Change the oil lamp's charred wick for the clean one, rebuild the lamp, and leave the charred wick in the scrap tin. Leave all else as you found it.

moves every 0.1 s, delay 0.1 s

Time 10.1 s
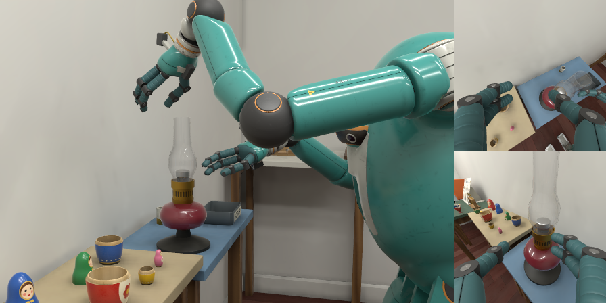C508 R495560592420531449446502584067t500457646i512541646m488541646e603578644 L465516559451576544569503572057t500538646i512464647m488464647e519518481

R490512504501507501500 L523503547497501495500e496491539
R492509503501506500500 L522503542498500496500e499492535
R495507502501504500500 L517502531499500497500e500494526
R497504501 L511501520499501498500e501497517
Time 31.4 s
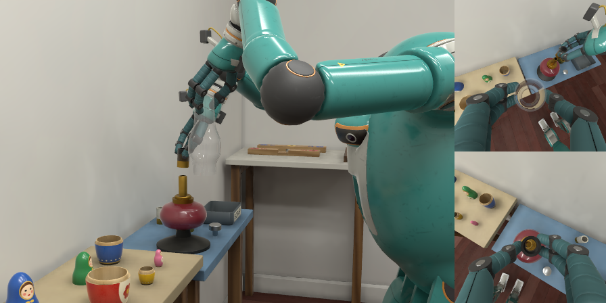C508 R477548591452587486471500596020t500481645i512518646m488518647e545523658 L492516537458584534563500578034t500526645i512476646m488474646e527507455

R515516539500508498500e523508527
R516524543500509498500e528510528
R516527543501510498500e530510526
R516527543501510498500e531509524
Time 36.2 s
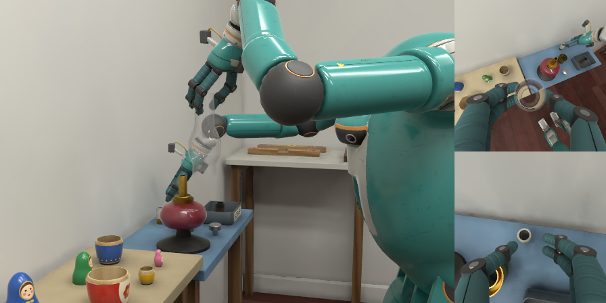C508 R458587641446584501503500600038t500471645i512527646m488527647e561537669 L492516537458584534563500578034t500526645i512476646m488474646e527507455

R491501499501500502500 Li500516495
hold
hold
R500500500
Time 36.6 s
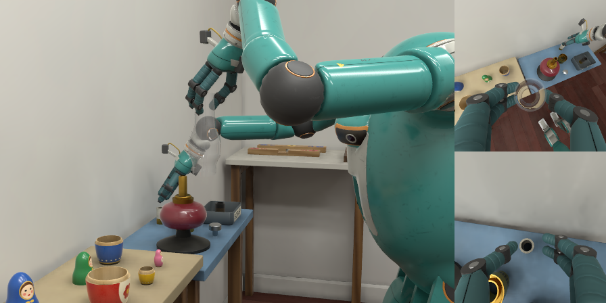C508 R455588641444583502502499600038t500471645i512527646m488527647e558537666 L492516537458584534563500578034t500526645i512476646m488474646e527507455

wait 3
R499504496
R497510493
R498519495
R499524498t500504500i500496500m500495499
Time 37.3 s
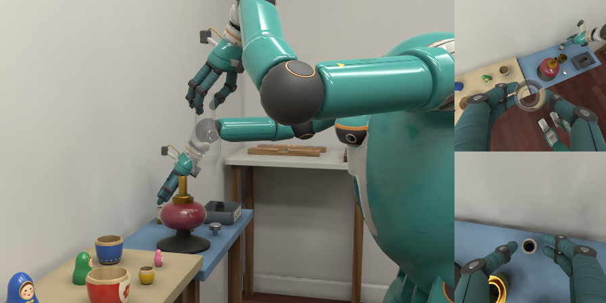C508 R454590639444583502502500600038t500471645i512527646m488527647e557539664 L492516537458584534563500578034t500526645i512476646m488474646e527507455

R500522500i500495500m500494499
R500514500t500504500e500502498
R501507500t500504500i500495500m500496500
Rt500504500i500495500m500496500
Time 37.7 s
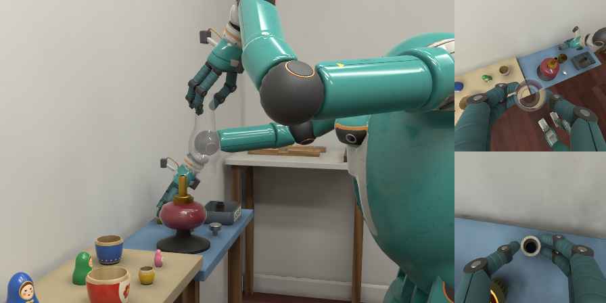C508 R454598639444583502502499600030t500475645i512523646m488522646e557541662 L492516537458584534563500578034t500526645i512476646m488474646e527507455

Rt500504500i500495500m500496500
Rt500504500i500495500m500496500
Rt500499500i500499500m500501500
R500499500t500507498i500495499m500495499
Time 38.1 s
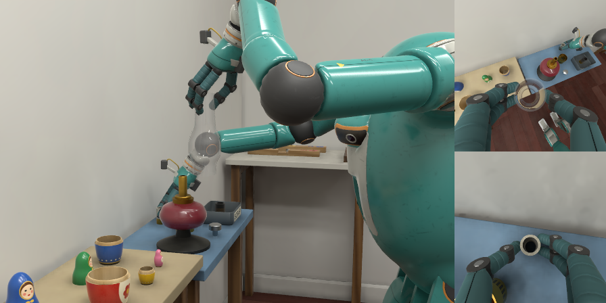C508 R454599639444583502503500600024t500478646i512519647m488520646e557541662 L492516537458584534563500578034t500526645i512476646m488474646e527507455

R500493500500499499500t500514494i500490496m500490496
R500485498t500520492i500486494m500485495
R503474490500497499500
R507467481500495499500i500486495
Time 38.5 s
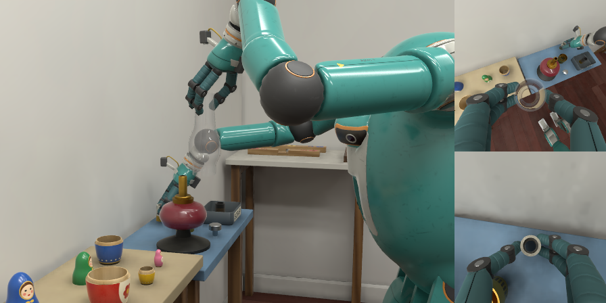C508 R454596638444583501502499600021t500480645i512518646m488519646e557540663 L492516537458584534563500578034t500526645i512476646m488474646e527507455

R510463473500494499500
R513463466500493498500
R514463464500493498500
R513463463500493498500e490485499
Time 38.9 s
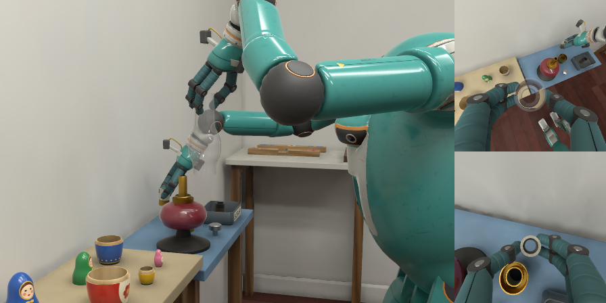C508 R459581627446584497493499600021t500480645i512518646m488518646e556536665 L492516537458584534563500578034t500526645i512476646m488474646e527507455

R514464463500493497500e488484497
R514464463500493497500e487485494
R514464462500493498500e486486491
R513464462500493498500e484485489
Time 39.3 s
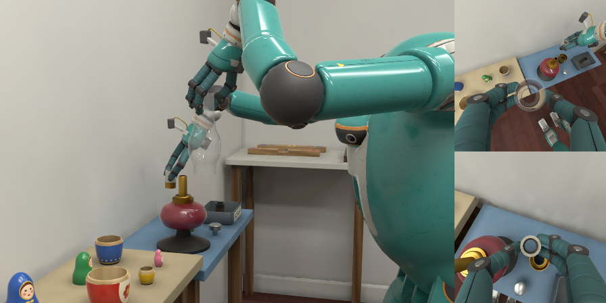C508 R465565612449586492483499598021t500480645i512518646m488518646e552530663 L492516537458584534563500578034t500526645i512476646m488474646e527507455

R514465462500493498500e483485487
R514468463500493498500e483486485
R512476466500493498500e486489485
R510487472500495498500
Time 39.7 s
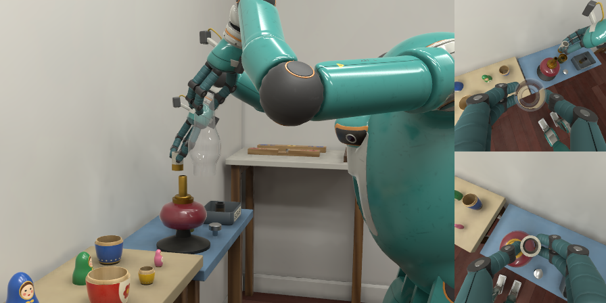C508 R472550595452587487472499596021t500480645i512518646m488518646e545523658 L492516537458584534563500578034t500526645i512476646m488474646e527507455

R507500481500497499500
R504509491499498499500
R501509498
hold
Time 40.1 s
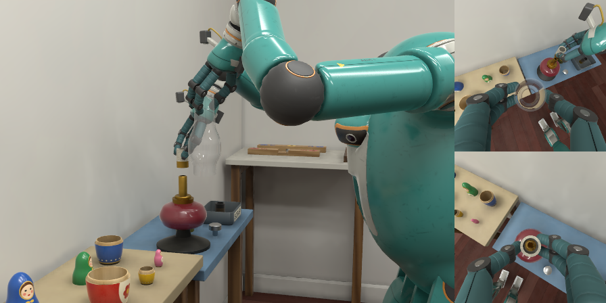C508 R475549587455588484467500594021t500480645i512518646m488518646e542523654 L492516537458584534563500578034t500526645i512476646m488474646e527507455

hold
R500500500
hold
hold
R500503500502500501500
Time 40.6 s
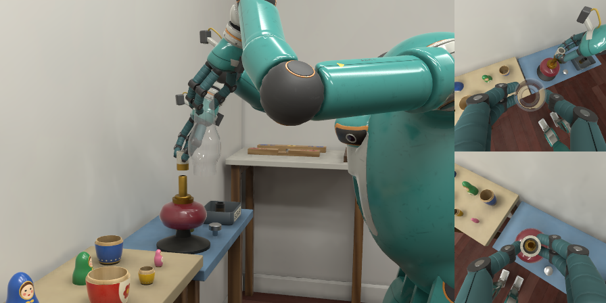C508 R475550587455588484467500594021t500480645i512518646m488518646e542524654 L492516537458584534563500578034t500526645i512476646m488474646e527507455

R500506499503500501500
R500507499
R500508500501500500500
R500510500
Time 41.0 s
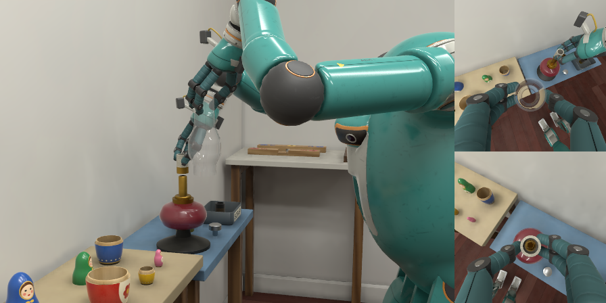C508 R475552587454588486467497594021t500480645i512518646m488518646e542524653 L492516537458584534563500578034t500526645i512476646m488474646e527507455

R500512500
R500515500
R501518500
R501520500
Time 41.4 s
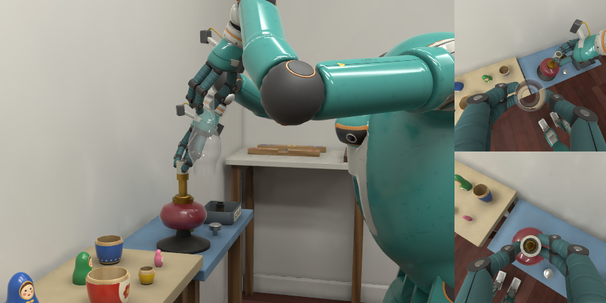C508 R475557587454588486467497594020t500480644i512518646m488518646e543527653 L492516537458584534563500578034t500526645i512476646m488474646e527507455

R500520500
R500519500
R500516500
R500513500
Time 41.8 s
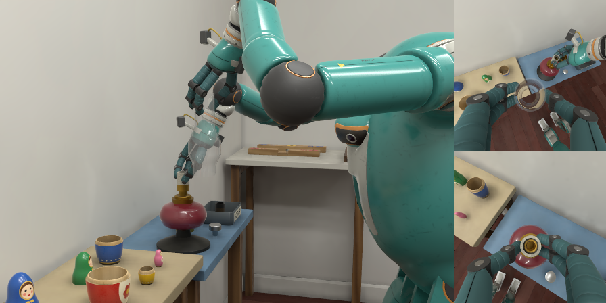C508 R475563587454588486467497594020t500480644i512518646m488518646e545530653 L492516537458584534563500578034t500526645i512476646m488474646e527507455

R500511500 L500499500
R500508500
hold
hold
R500503500t500513495i500489496m500489496
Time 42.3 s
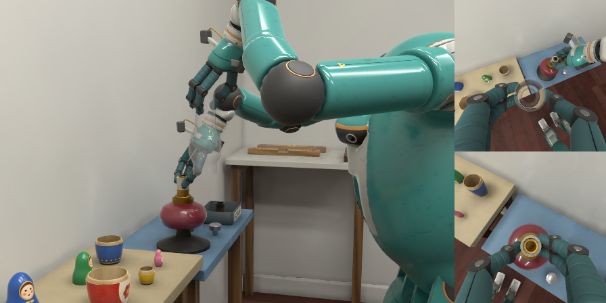C508 R475566587454588486467497594020t500480644i512518646m488518646e546532653 L492516537458584534563500578034t500526645i512476646m488474646e527507455

R500501500t500504499i500496499m500496499
R500500500t500499500i500501500m500501500
R500499500t500498500i500502500m500502500e499496502
R500494500t500497500i500503500m500503500
R500487500t500500499i500500499m500500499
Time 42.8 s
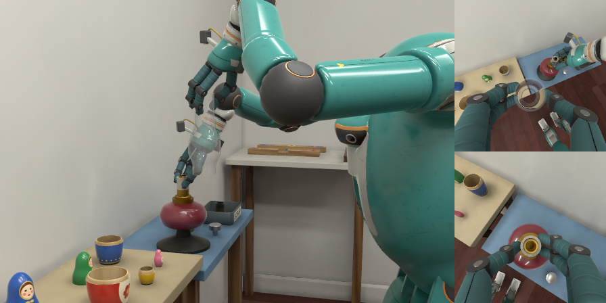C508 R475565587454588487467497594026t500477645i512520646m488521646e545531654 L492516537458584534563500578034t500526645i512476646m488474646e527507455

R500479501t500496500i500506500m500505500
R502475503t500487500i500514500m500514500
R507477513t500481501i500520501m500520501
R511482523
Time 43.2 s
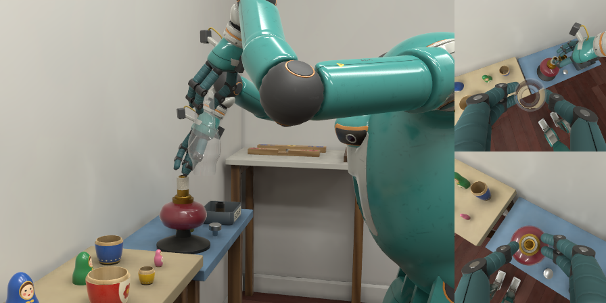C508 R476555589454588487467497594047t500467645i512531646m488532646e544526656 L492516537458584534563500578034t500526645i512476646m488474646e527507455

R515489533499500500500i500510500
R516496538
R511509537499499500500e527500530
R504522534t500499500
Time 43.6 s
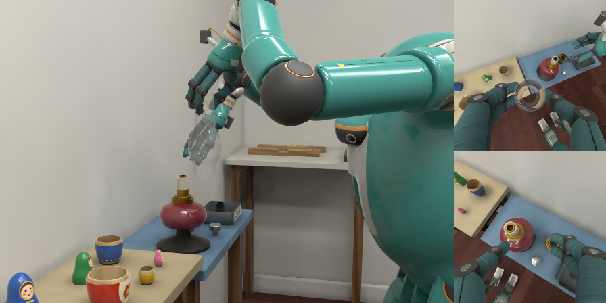C508 R482554604454587485466498594065t500458645i512541646m488541647e554525668 L492516537458584534563500578034t500526645i512476646m488474646e527507455

R496534530
R491540525
R488543521499499500500
R486544518
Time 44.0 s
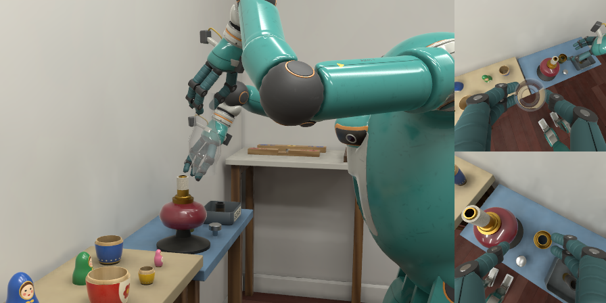C508 R479568614454588485466499594066t500458645i512541646m488541647e560530672 L492516537458584534563500578034t500526645i512476646m488474646e527507455

R486542516
R488537513500500501500
R492527509
R495517507
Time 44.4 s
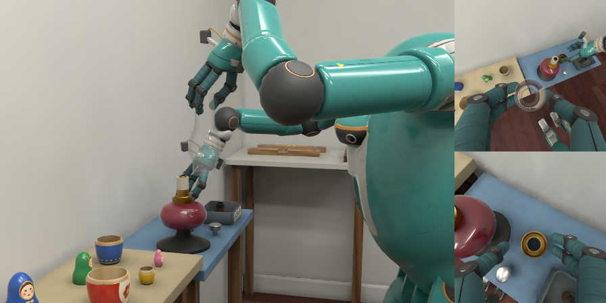C508 R473584620454587483465500594066t500458645i512541646m488541647e563537671 L492516537458584534563500578034t500526645i512476646m488474646e527507455

R497508503
hold
hold
hold
hold
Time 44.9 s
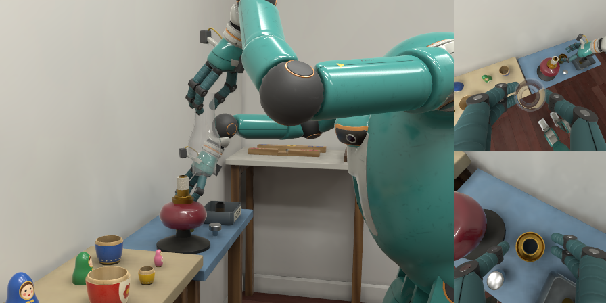C508 R472587621454587483465499594066t500458645i512541646m488541647e564538670 L492516537458584534563500578034t500526645i512476646m488474646e527507455

R501505500
R501511500e501501500
R501518499
R500519500t500504500i500496500m500496500
R501517500t500505500i500495500m500495500
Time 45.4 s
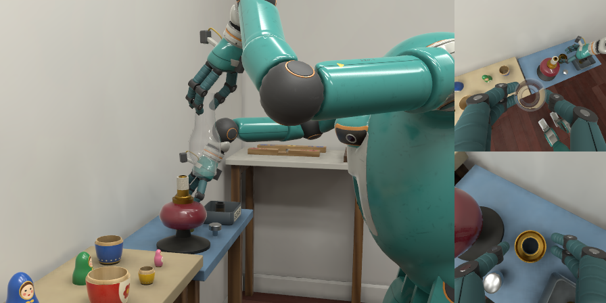C508 R472591621454587483465499594066t500458645i512541646m488541647e564539670 L492516537458584534563500578034t500526645i512476646m488474646e527507455

R501511501t500505500i500495500
R500505499t500505500i500495500m500495500
Rt500505500i500495500m500495500
Rt500505500i500495500m500495500
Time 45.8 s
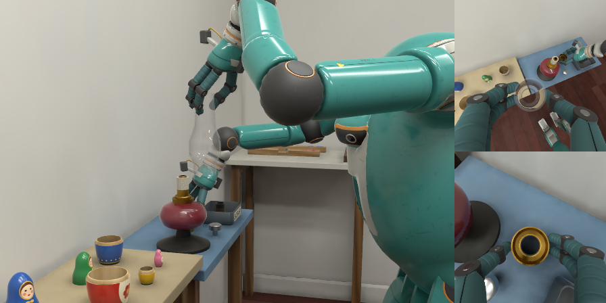C508 R473597621454587483465500594056t500463645i512536646m488536647e565542669 L492516537458584534563500578034t500526645i512476646m488474646e527507455

Rt500499500i500499500m500500499
Rt500504499i500498499m500497499
R500499500t500509499i500494499m500494499
R500494500t500513498i500492499m500491499
R500485500
